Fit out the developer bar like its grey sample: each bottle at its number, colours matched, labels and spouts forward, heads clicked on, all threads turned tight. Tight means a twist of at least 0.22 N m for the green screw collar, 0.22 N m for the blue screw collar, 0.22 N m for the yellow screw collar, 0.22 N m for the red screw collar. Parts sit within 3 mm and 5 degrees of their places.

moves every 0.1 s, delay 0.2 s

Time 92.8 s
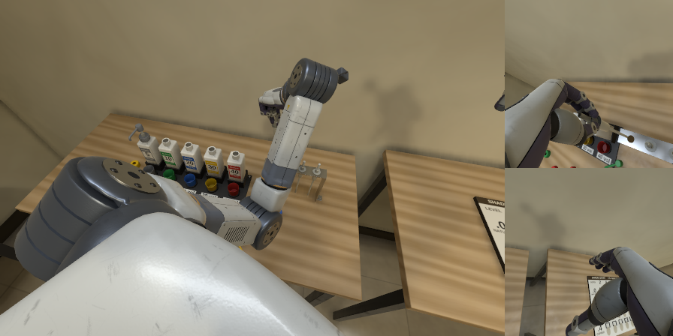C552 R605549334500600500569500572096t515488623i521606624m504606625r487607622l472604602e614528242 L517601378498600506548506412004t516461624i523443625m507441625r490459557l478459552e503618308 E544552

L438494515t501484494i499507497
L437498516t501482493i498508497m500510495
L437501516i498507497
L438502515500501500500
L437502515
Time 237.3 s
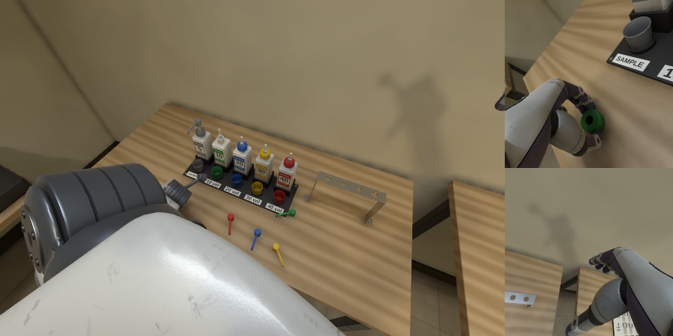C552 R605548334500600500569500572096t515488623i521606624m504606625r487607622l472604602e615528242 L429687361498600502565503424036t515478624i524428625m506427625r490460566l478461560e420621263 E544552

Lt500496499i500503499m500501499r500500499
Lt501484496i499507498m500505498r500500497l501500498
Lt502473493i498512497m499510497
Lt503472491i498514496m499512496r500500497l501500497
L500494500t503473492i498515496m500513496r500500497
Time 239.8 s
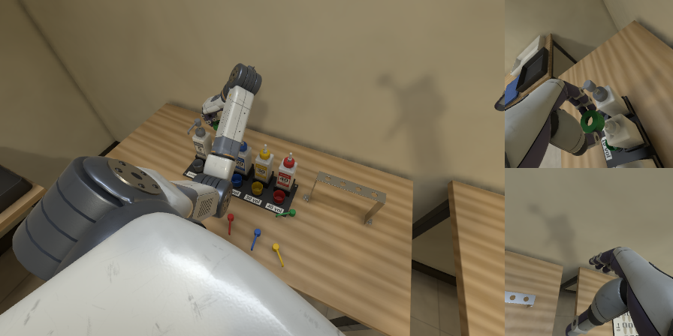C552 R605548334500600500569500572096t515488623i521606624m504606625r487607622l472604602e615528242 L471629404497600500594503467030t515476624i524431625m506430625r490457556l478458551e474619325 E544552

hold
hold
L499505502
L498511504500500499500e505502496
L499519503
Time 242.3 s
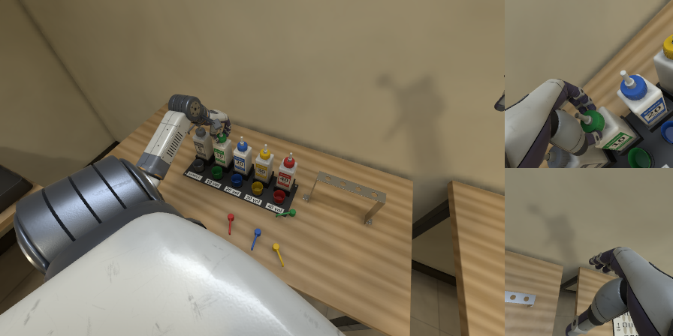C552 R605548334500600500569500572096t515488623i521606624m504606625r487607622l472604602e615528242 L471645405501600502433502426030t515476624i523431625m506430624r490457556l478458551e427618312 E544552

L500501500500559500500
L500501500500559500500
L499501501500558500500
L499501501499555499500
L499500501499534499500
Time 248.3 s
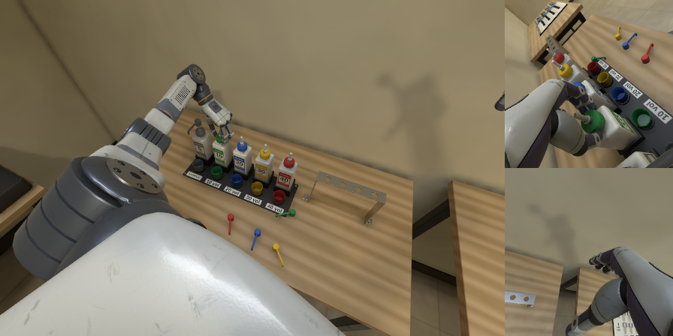C552 R605548334500600500569500572096t515488623i521606624m504606625r487607622l472604602e615528242 L470645405502600499418503557033t515478624i525430625m506429625r490458556l478458551e436593345 E544552

L499500499500444500500m500498500r500500501l500500501e464528454
L499499499500442500500r500500503l500502504
L500499499500442499500t500501500i499499500r500501503l501503504
L501499499501444499500r500501506l501501503e491527457
L501500499501444500500r500501505l501502503
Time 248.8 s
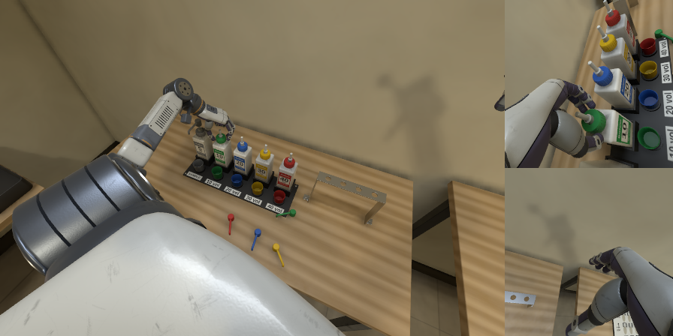C552 R605548334500600500569500572096t515488623i521606624m504606625r487607622l472604602e615528242 L470645405502600500404502473041t515481624i525425625m506425625r490458558l478459553e422604328 E544552

L501500500501444500500r500500504l501502503e518530470
L502500500501444500500r500500502l501501503
L502500500500443500500r500500502
L502500501500442500500r500500502
L502500501500441501500l500499501
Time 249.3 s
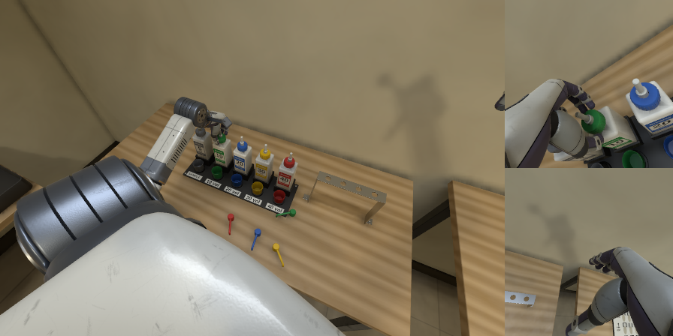C552 R605548334500600500569500572096t515488623i521606624m504606625r487607622l472604602e615528242 L470645405501600503475503403042t515482624i524425625m506425625r490460564l479462558e427619310 E544552

L502500501499441501500
L502500501499442501500t500497500i500503500m500503500
L502500500499441501500t500496500i500504500m500505500
L502500500499443501500t500496500i500504500
L502499500499462501500t500496500i500504500m500505500e543486520
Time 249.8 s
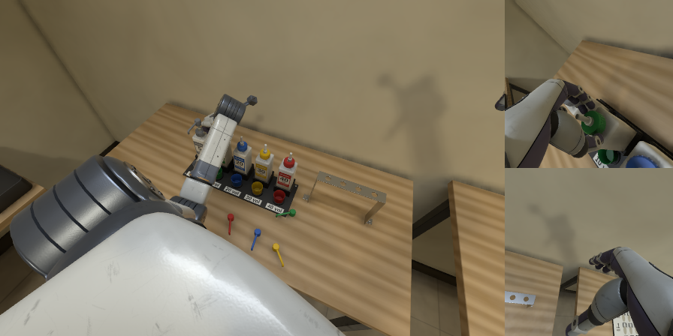C552 R605548334500600500569500572096t515488623i521606624m504606625r487607622l472604602e615528242 L470645405499600502574502433039t515480624i524426625m506426625r490460566l479461559e458627312 E544552

L502499500499487501500t500502500i500504500m500504500
L501500499499517501500t500499500i500501500m500501500
L500501499500542501500t502489498i499503499m500503498r500500498l500500499
L499501499500555500500t502480495i499506498m500507497r500500497l500500497
L499500500500559500500t501479495i499509498m500508497
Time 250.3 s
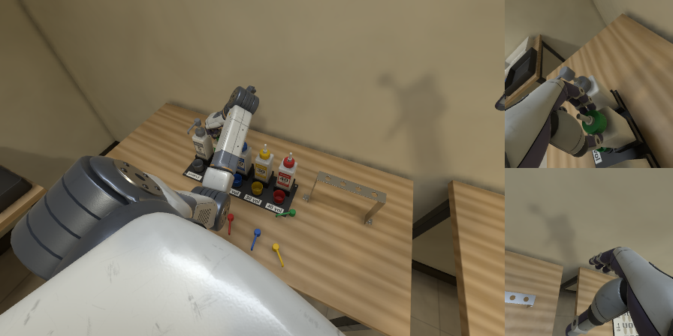C552 R605548334500600500569500572096t515488623i521606624m504606625r487607622l472604602e615528242 L470645405498600501588502453034t515479624i524430625m506431625r490460566l479461559e472623318 E544552

L500500500500559500500i499511498m500509497r500500497l501499497
L500500500500558500500m500510497r500500497
L500500500500559499500r500500497l501499498
L500500500500559499500m500509497r500500497l500500498
L499500500500559499500
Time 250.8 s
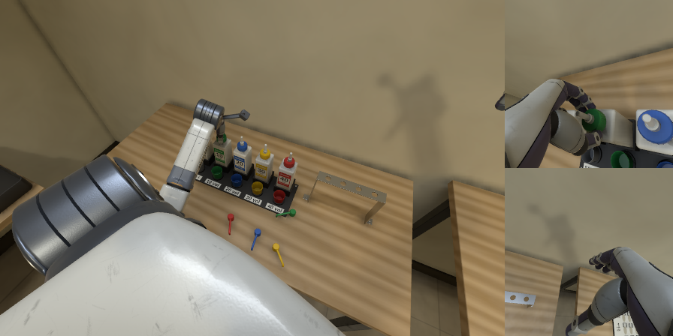C552 R605548334500600500569500572096t515488623i521606624m504606625r487607622l472604602e615528242 L470645405499600502501502400030t516476624i523429625m506432625r490460561l479460555e444627307 E544552

L499500501500558499500r500499497l500500498
L499500501500558499500e479468532
L500500501500559499500
L500500502500560499500r499499499l500499499
L499500502500559499500
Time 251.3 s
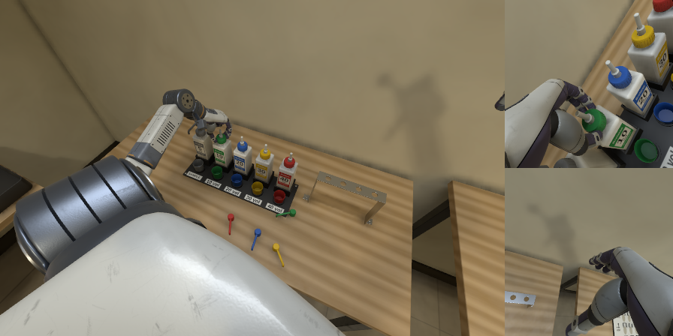C552 R605548334500600500569500572096t515488623i521606624m504606625r487607622l472604602e615528242 L470646405501600501412502453030t516476624i523430625m506432625r491459557l479460552e422612317 E544552

L500501501499558499500
L500500501500557500500t500480494r500499499l500499499
L499499501500538500500
L500499500500515500500
hold
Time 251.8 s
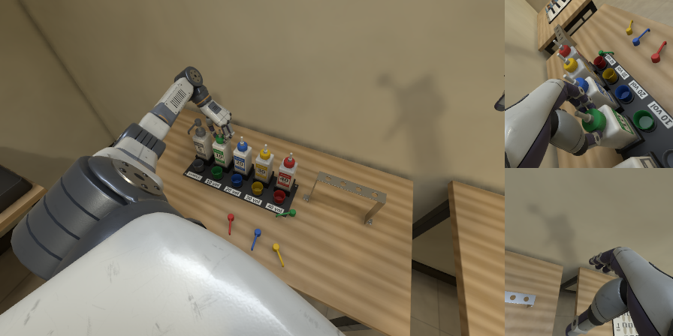C552 R605548334500600500569500572096t515488623i521606624m504606625r487607622l472604602e615528242 L470646405502600499415502553030t516476624i523430625m506432625r490458556l478458551e433595342 E544552

hold
hold
L500500501
Lt500484496i499509498m500508498
Lt500493499i500504499m500503499
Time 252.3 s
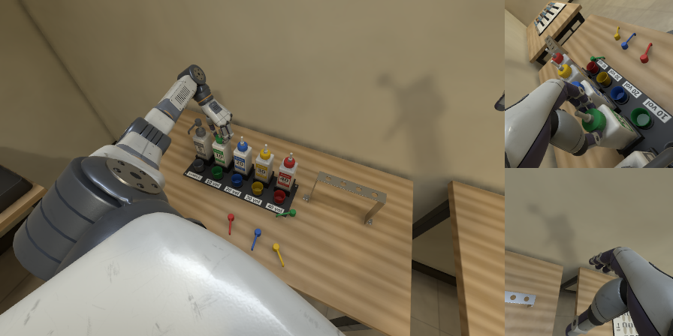C552 R605548334500600500569500572096t515488623i521606624m504606625r487607622l472604602e615528242 L470646405502600499419502559030t516476624i524429625m506432625r490457556l478458551e436593345 E544552

Lt500501500i500499500m500499500
L499500500500499500500t500503500i500497500m500497500
L500500500500497500500t500504500i500495500m500496500
L500500500500480500500m500496500
L500500499500458500500i500498500m500497500r500500501l500500501
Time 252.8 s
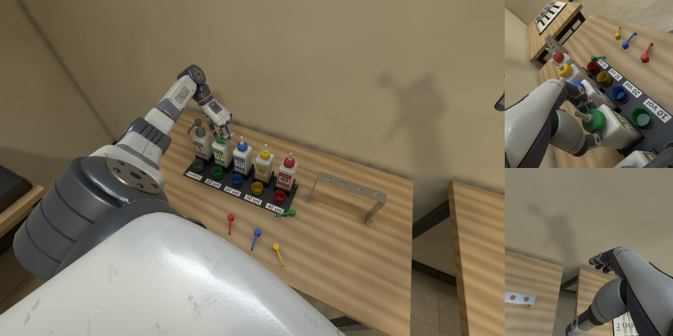C552 R605548334500600500569500572096t515488623i521606624m504606625r487607622l472604602e615528242 L470646405502600499418502557035t515478624i524427625m506429625r490457556l478458551e436593345 E544552

L499499498500445500500m500498500r500500503l500502504
L499499498500442499500t500501500m500498500r500501503l500501503e467528452
L500499499500442499500r500502507l500501504
L501500500500443499500e487526456
L502500500501444500500t500501500r500500504l501502504
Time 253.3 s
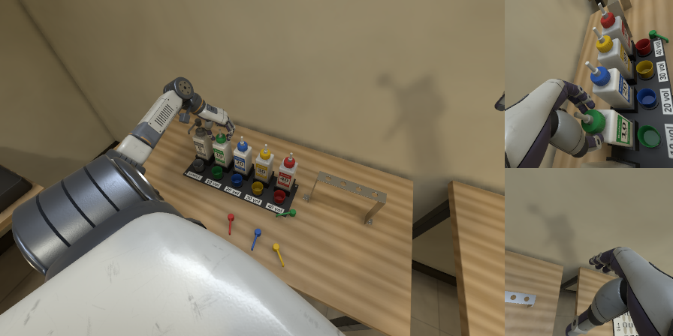C552 R605548334500600500569500572096t515488623i521606624m504606625r487607622l472604602e615528242 L470646405502600500403502478042t515481624i524424625m506425625r490458559l478459554e422603329 E544552

L501500500501444500500r500500502e513528469
L501500500501444500500r500500502l501501503
L501500500500442500500
L502500500500442500500e556528493
L502500501500441500500
